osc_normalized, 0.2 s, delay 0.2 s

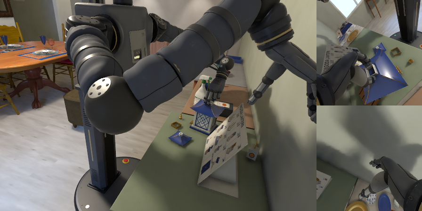R 593 -228 435, 0 0 -100, 100 0 0, 96, tips 15 -12 123, 21 106 124, 4 106 125, -13 107 122, -28 104 102. L 397 293 168, -1 0 -100, 21 98 -1, 35, tips 15 -22 124, 23 -71 125, 6 -72 125, -11 -43 56, -22 -42 51. Base. Camera 482 -662 607, -33 82 -47, 91 40 6

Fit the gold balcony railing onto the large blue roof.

[0.000, 0.000, 0.000, 0.000, 0.000, 0.000, -1.00, 0.000, 0.000, 0.000, 0.000, 0.000, 0.000, 0.000, 0.000, 0.000, 0.000, 0.000, 0.000, 0.000, 0.000, 0.000, -0.172, -0.071, 0.063, -0.009, -0.072, -0.055, -0.50, 0.000, 0.077, 0.000, 0.000, -0.077, 0.000, 0.000, -0.078, 0.000, 0.000, 0.008, 0.027, 0.000, 0.001, 0.020, 0.000, 0.000, 0.000]
